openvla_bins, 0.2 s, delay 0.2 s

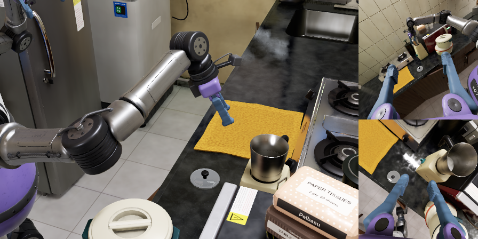R 115 -17 1174, 44 72 54, 8 57 -82, 44. L -397 -341 1379, 72 52 -45, -69 55 -47, 100. Camera 1774, -2 -82 -57

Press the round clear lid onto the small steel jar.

113 138 160 128 123 125 112 128 128 128 128 128 128 255
